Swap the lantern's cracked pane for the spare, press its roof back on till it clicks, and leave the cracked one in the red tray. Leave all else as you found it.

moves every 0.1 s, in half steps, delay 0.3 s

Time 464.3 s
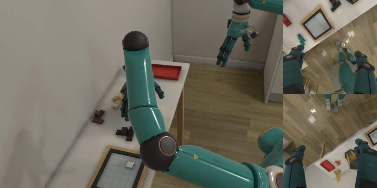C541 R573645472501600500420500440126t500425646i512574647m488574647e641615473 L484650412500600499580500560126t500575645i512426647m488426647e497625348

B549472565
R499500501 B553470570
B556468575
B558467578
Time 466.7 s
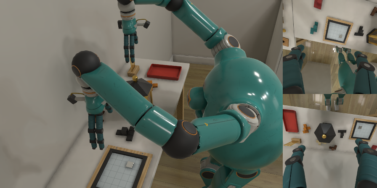C541 R475645496501600500485500401126t500425646i512574647m488574647e523615544 L454650391501600500514500599126t500575645i512426647m488426647e509625354

hold
R507508519500488500500t500507500i500493500m500493500e512498520 L502506522t500492500i500508500m500508500e501494506
R515516538500476500500t500512500i500488500m500488500e525496540 L506510546500502500500t500488500i500512500m500512500e501486514
R521522551500468500500t500511500i500489500m500489500e535494549 L511514573500504500500t500489500i500511500m500511500e500474524
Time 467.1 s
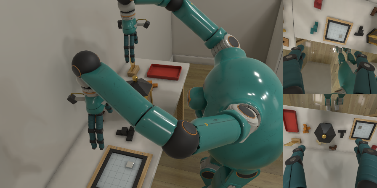C541 R475645496501600500485500401126t500425646i512574647m488574647e523615544 L454650391501600500514500599126t500575645i512426647m488426647e509625354

R522524553500466500500t500509499i500490499m500490499e534500551 L514518589500504500500t500492500i500511500m500511500e495478531
R522524553500464500500t500507500i500489500m500489500e528512552 L515522597500504500500t500493500i500511500m500511500e484484537
R519526551500464500500t500506500i500489500m500489500e522522553 L513526597500504500500t500494500i500511500m500511500
R519522551500464500500t500506500i500488500m500488500e523520549 L514522599500506500500t500494500i500511500m500511500
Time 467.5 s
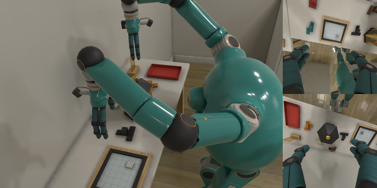C541 R478649503501600501503500400107t500437646i512561647m488561647e528614551 L456653402501600500516500599107t500563646i512438647m488438647e509622357

R519524551500464500500t500506500i500489500m500489500 L516524599502506500500t500494500i500511500m500511500
R521522551500464500500t500507500i500489500m500489500 L516520599t500493500i500511500m500511500
R521520549500464500500t500508500i500488500m500488500 L516520599502504502500t500492500i500511500m500511500e480488560
R519522549500466500500t500509500i500488500m500488500 L516524599500506500500t500491500i500511500m500511500
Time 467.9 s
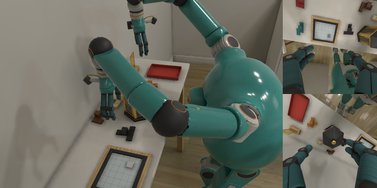C541 R483654515501600500530500405085t500445646i512547647m488547647e534618562 L459658423501600499520501598086t500555646i512452647m488452647e505620367

R519522549500466500500t500509500i500488500m500488500 L516524599500506500500t500491500i500505500m500505500
R519522549500464500500t500509500i500488500m500488500 L514524599502504500500t500491500i500504500m500504500
R521522547502464500500t500511500i500488500m500488500 L514524599502504500500t500490500
R521524549502464500500t500512500i500494500m500494500 L515522597500504500500t500497499i500505499m500505499
